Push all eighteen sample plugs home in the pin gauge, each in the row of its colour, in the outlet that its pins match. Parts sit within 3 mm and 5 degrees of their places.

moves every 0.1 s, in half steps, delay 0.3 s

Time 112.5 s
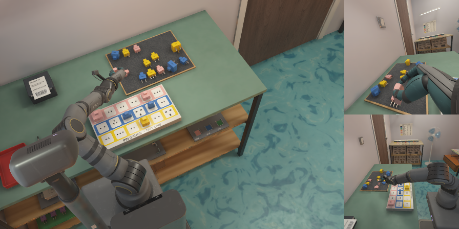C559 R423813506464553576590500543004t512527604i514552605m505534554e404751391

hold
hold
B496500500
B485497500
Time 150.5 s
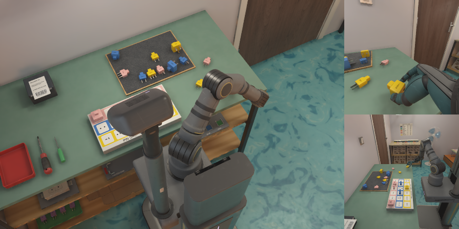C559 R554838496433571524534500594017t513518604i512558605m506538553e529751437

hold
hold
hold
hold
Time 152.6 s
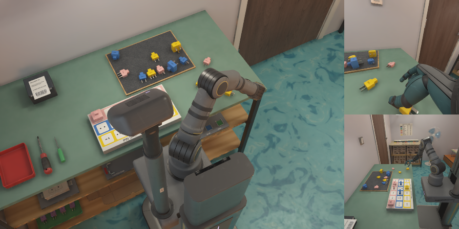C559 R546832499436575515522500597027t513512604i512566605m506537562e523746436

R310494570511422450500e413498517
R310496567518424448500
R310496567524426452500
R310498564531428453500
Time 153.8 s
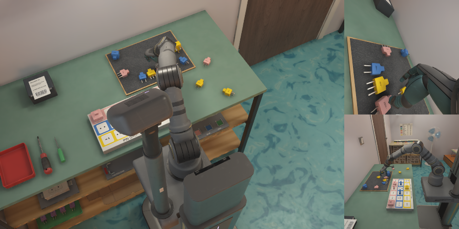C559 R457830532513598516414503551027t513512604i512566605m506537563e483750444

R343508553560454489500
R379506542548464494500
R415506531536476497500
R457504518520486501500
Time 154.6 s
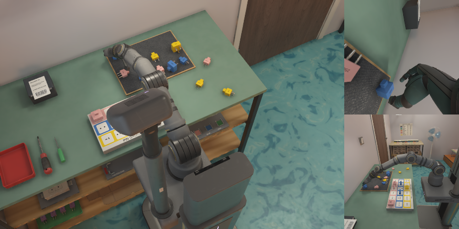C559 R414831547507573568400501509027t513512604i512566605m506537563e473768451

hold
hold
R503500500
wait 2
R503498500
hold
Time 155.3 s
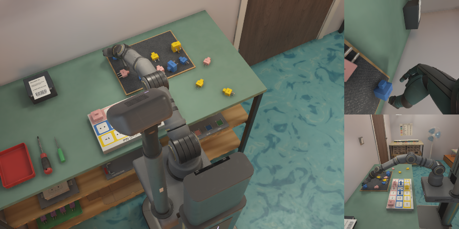C559 R414831548506572569400500508027t513512604i512566605m506537563e473768452

hold
R503508500t499503500i500497500
R503520500t499505500i500495500
R503532500503500500500t500505500i500495500
R503540500t500505500i500495500
R503540500t500501500i500498500
R503536500t501505499i501494499m500500499
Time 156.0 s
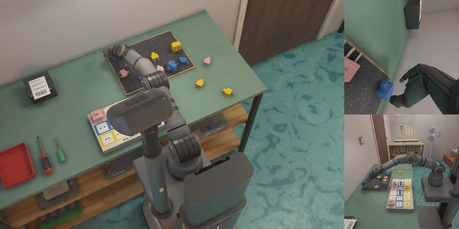C559 R414833548506572569400500509023t512515604i512563605m506537563e473768452

R501530499t501500500i500499500m499500500
R500522500t500504499i500495499m500500499
Rt500500501i500502500m500500501
hold
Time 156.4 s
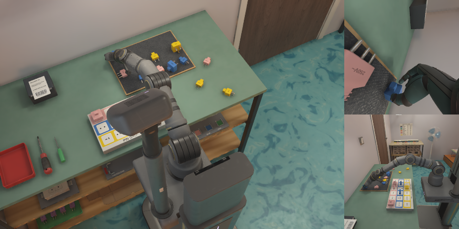C559 R414839548506571570400500509016t513519604i513558605m506537562e475771454

hold
hold
R500500500t500506499i500497500
R500502500m500500499
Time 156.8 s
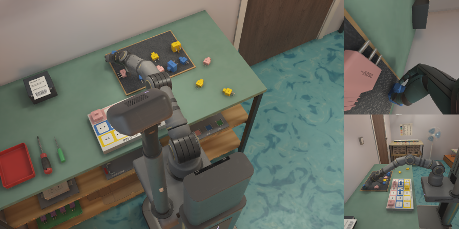C559 R414842548506571570400500508016t513519605i513559605m505536563e476773455

Rt500506499i500496500
Rt500504500i500496500
hold
Rt500502500i500496500
Rt500499500i499500500
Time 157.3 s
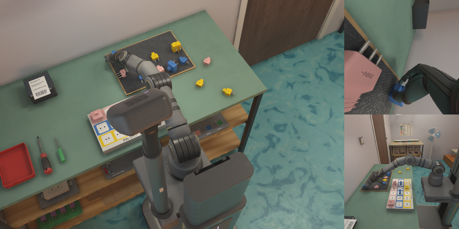C559 R414842548506571570400500508010t513524604i513557605m505536562e476774455

R501498499t501511496i502489496m500500499
R503488500t502523490i504478490m500500497
R503472500t503531485i505471485
R501444501t503529486m500500497e484468482
R501422499499498501500m500500497
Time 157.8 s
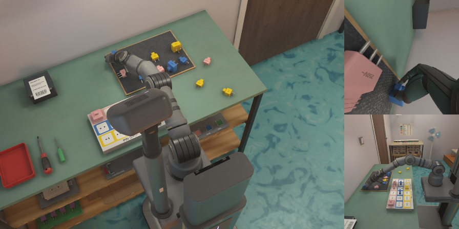C559 R414842548506571570400500508005t513527604i514552604m506537561e476773455

R504408486491496502500
R506406468483492505500m500500497
R511418428464486511500
R515434392444478516500
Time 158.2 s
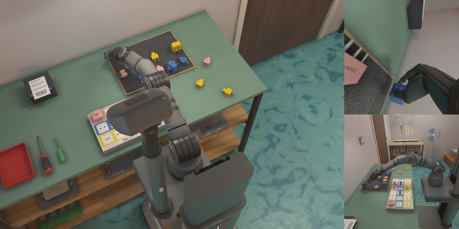C559 R414834548505572570400500508004t512528603i514552604m506537558e474770453

R521452357424470518500t506528486m500500498
R521464335411466515500
R521470324405464508500
R520474320402464499500m500501499
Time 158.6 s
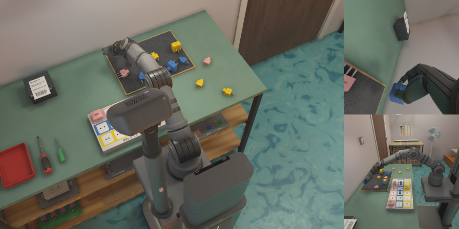C559 R415821536495584554400494500003t512528603i515552604m506537555e476758448

R519478318403462491500
R516480318405462481500e486500496
R514484319407460471500e475506496
R512488319413458463500
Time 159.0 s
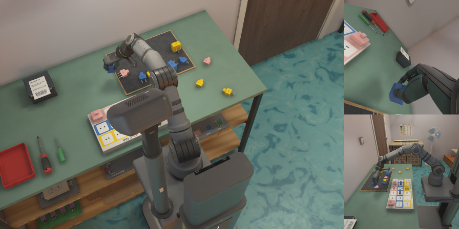C559 R418817503486599499402486485004t513528603i515552604m506537553e482750443

R510498326420458456500
R509512338431460454500
R506532373448468461500
R504548412466478471500
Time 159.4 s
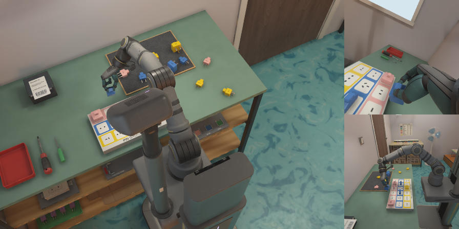C559 R420814476504590457405490471004t513528603i515552604m506538553e479750443

R504554453480488483500
R502546479
R502530493
hold
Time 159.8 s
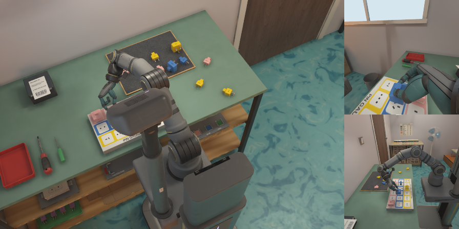C559 R422819456529572437410499457004t513528603i515552604m506538553e474753442

Rt506528486
hold
hold
Rm499496501
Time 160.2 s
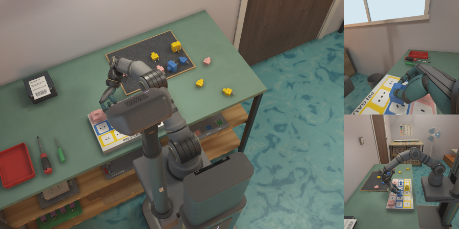C559 R422824454532569435410500456004t513528603i515552604m506538553e472756444

hold
hold
hold
hold
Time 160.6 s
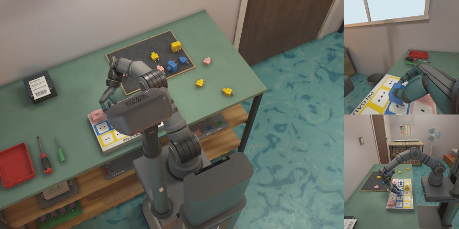C559 R422824454532569435410500456003t514528604i514552604m505535554e472756444

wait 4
R501500499501500501500
R500506500503500503500
R500510500507500505500
R500512500507500505500
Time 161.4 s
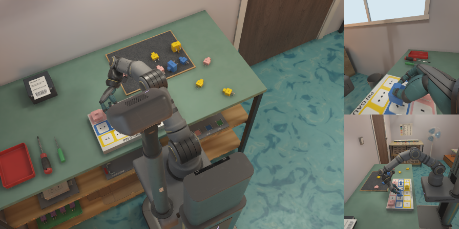C559 R422824454532569435410500456002t515528604i514552604m505534554e472756444

R500512500507500505500
R500512500
R500512500
R503512500
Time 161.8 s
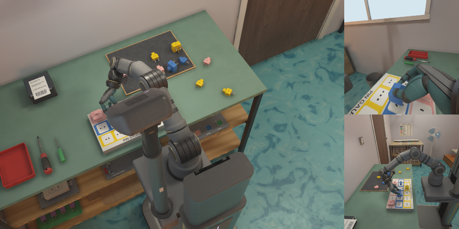C559 R422825454530572437410499456002t515528604i514552604m505534554e472755443

R503512500
R501512501
R500512500
R500512500
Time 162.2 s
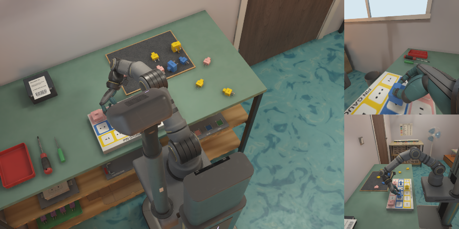C559 R422828454529573438410499456002t515528604i514552604m505534554e472756444

R500510500
R501508501
hold
hold
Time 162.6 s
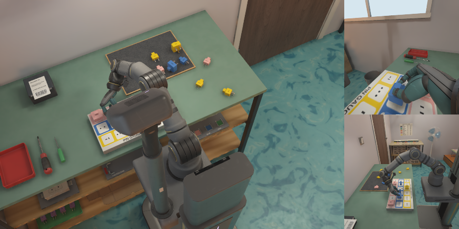C559 R422829454529573438410499456002t515528604i514552604m505534554e472757444

R503502500
hold
hold
R503506500
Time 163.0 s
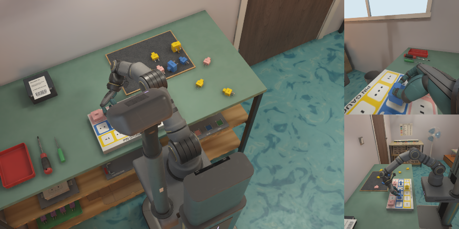C559 R422830454529573438410499456002t515528603i515552604m505534554e472757445

R503514500
R503520500
R504522502
R503524503
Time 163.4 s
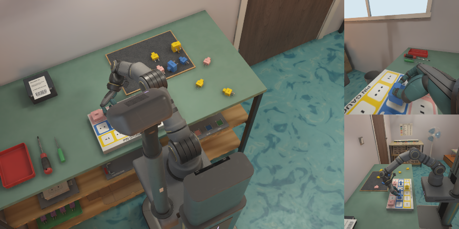C559 R422831454529573438410499456002t515528603i515552604m505534554e472757445

R503528503i503475488
R504528502i502477489
hold
R504516499
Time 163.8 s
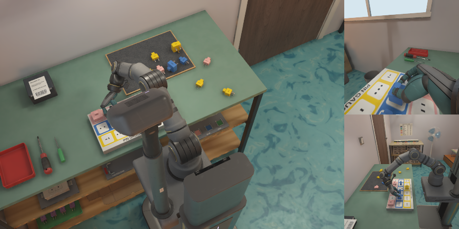C559 R422832454529573438410498456002t516528603i515552604m505534554e471758445

R503508497
R503500497
R503494497
R501492499
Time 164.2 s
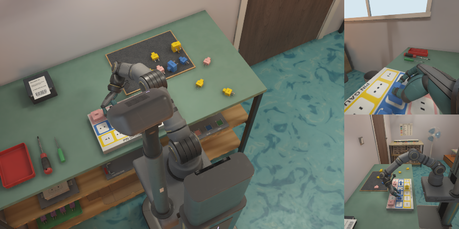C559 R422833454529573438410498456002t517529603i516553604m505534554e471759446

R501492499500500500500
hold
Ri502477490
Ri502479491
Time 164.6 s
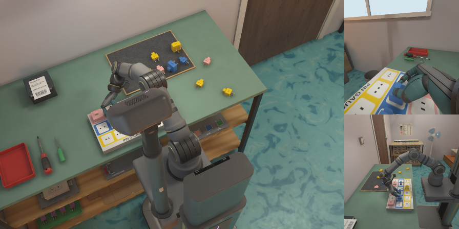C559 R422833454529573438410499456002t515529603i515553604m505534554e471758445

hold
Ri501480492
Ri500481492
Rt502516494i499489496
R499496499t500501500i500499500
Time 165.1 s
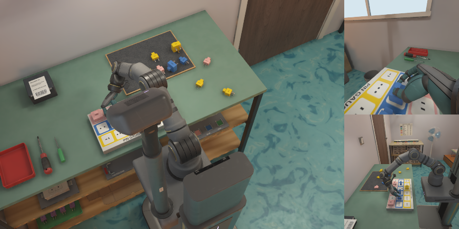C559 R422833454529573438410499456002t515529603i517554605m505534554e472758445

Rt500499500i501500500
Rt500499500i501501500
R500494500t501499499i501502500
R503484500t501499499i501503500
R508472503502504496500t501498499
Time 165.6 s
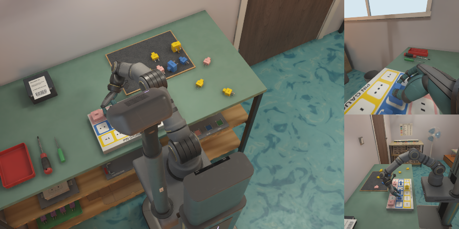C559 R422832454529573438410498456006t514526604i517555605m505534554e471758445

R525458510504510486500i499500500
R552456518509522471500t499495501i498499500m500501502
R585462531515534454500i497500500m500501504
R614474540523546439500t498496501i497502500m501502506
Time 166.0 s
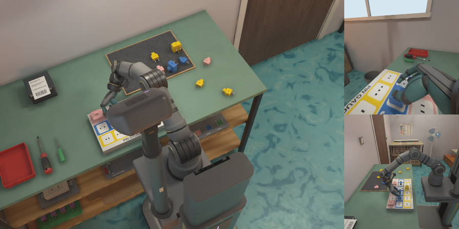C559 R422830454529573438410499457008t515525603i518558605m505534554e472757445

R632482548526556430500m501502506
R643486551530560426500i498502500
R649488554532564428500e527452446
R652490554535564428500
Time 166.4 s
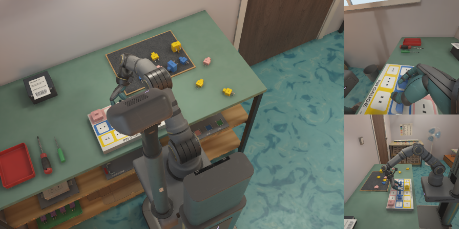C559 R438824460536569438407531480014t514520604i514558605m505535560e478746437

R653492556537566431500
R656494556542566433500
R659496556546566434500
R660496557548566437500
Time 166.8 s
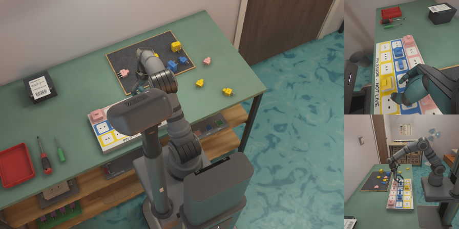C559 R459822467540566436422561515016t513520604i513559605m506536562e482740431

R662498556552566442500
R664500559557564443500
R666502558559564446500
R668504558562562449500
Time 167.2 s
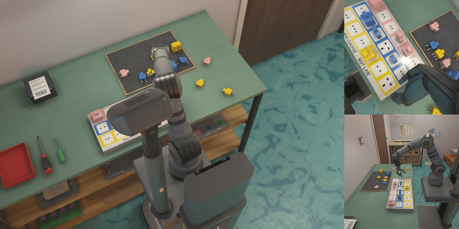C559 R484822476539567437460574554016t513520604i513559605m506536562e486735424

R668506558566560454500
R668508558569556457500
R668510558570554458500
R657516554568548462500e449536549
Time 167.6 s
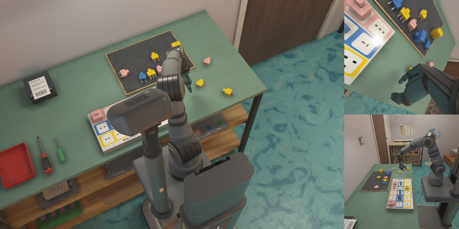C559 R511823485538575445505557582016t513520604i513559605m506536562e488733422

R636524546560538468500e439552561
R602530535546526477500e440556562
R564530523529516484500e454550550
R532526511516508491500e469536534
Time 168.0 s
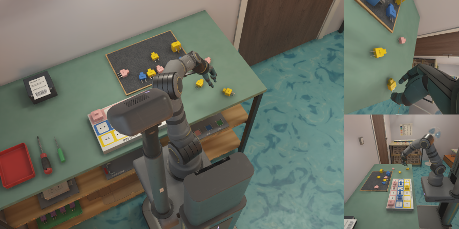C559 R540826495542584465544515589016t513520604i513559605m506536562e483738428

hold
R504508502
hold
hold
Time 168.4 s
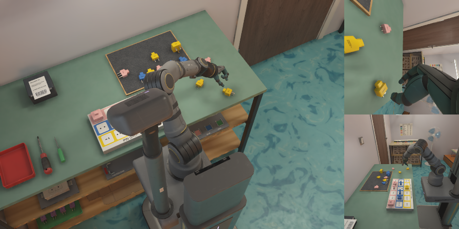C559 R548830498545585472551501586016t513520604i513559605m506536562e478743434

hold
hold
hold
R497500503
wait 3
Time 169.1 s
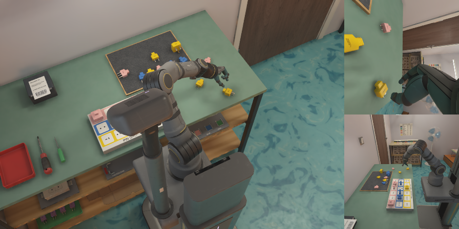C559 R548830498546585473550500586016t513520604i513559605m506536562e477745435

hold
R501510501
R503522500501498501500
R503536500
R503546500501496501500
R504550502
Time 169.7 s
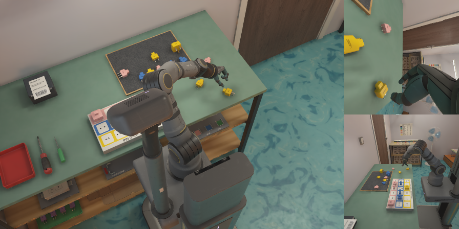C559 R548831498546585473550500586016t513520604i513559605m506536562e476745436

R504550502500496500500
R503546500
R500542500
R500534500
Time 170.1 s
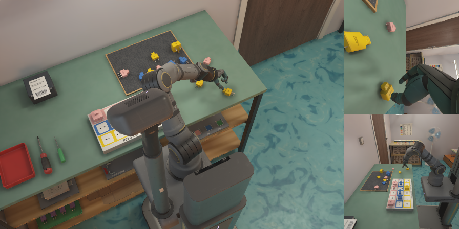C559 R548838498546585474549500587016t513520604i513559605m506536562e475750440

R500524500
R500514500
hold
hold
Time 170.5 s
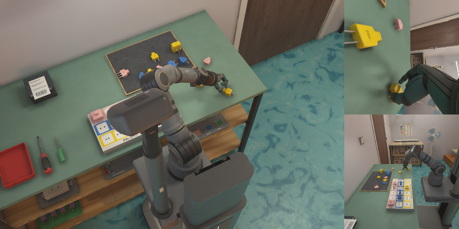C559 R549845498546585475548500588016t513520604i513559605m506536562e473755443

hold
hold
Rt500504500i500496500
R500500500
Ri500496500
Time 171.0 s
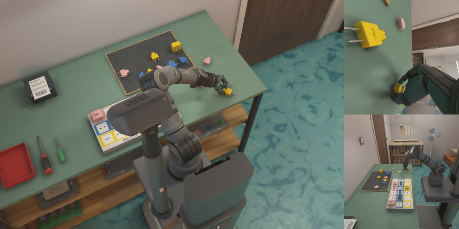C559 R549846498546585475548500588016t513520604i513559605m506536562e473755444

R500502500t500503500i500495500
Rt499503500
Rt499503500i500495500
Rt500499500i500499500
R501498501t501511497i502488496m500500499
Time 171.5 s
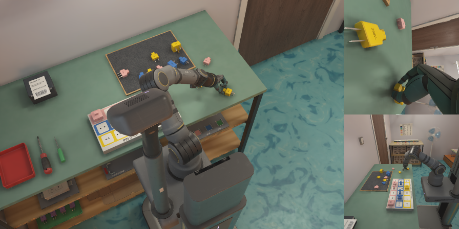C559 R549846498546585475548500588009t513524604i513555605m506536562e473755444

R501488501t503523491i504477490m500500498
R501472501t504531485i506471484m500500497
R501446501m500500497
R500424500t504530486i505471484m500500497
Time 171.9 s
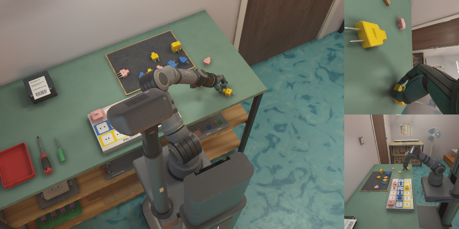C559 R549846498546585475548500588006t513525604i513551605m506536561e473755444

R494408497497500500500m500500497
R485404492490498501500
R454418479474490504500m500500497
R421440466456482508500
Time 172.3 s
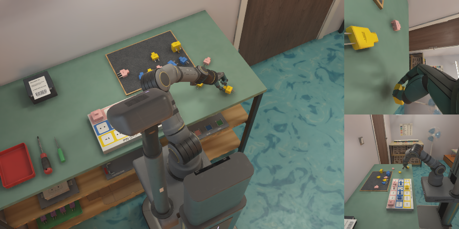C559 R549840498546585475548500588004t513527604i513551605m506536558e475750440

R381466449434472514500
R353484436420466519500m500501498
R334492427411460524500
R327496422408458529500
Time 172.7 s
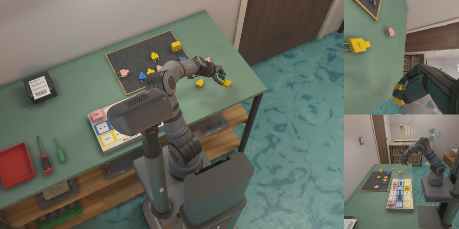C559 R543826496546583468544510589004t513527604i513551605m506537555e480739429

R324496419409456537500
R324496419410456544500
R324494419414454551500
R323494418417454557500
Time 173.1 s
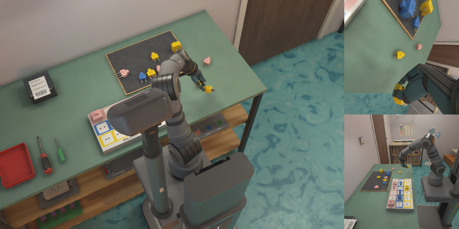C559 R519823484547568443523552582005t513527604i513551605m506538553e484735424

R324490416422454563500
R324488416426456567500
R327484417430456574500
R327482417434456579500
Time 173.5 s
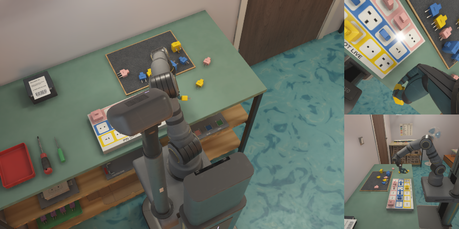C559 R488822469550547427483588545005t513527604i513551605m506538553e481738427

R329478415439458585500
R330478417445460588500
R333478417452462592500e469530523
R337482418457466596500e466534522
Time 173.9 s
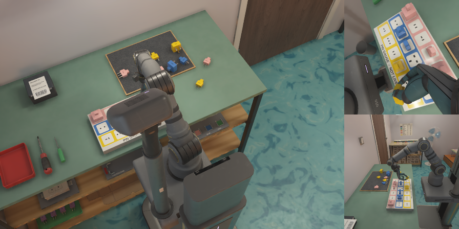C559 R460819456553539424442582502005t513527604i513551605m506538553e477741431

R347492423464470595500
R362506431472474588500
R395528447480482570500
R428548463488490549500
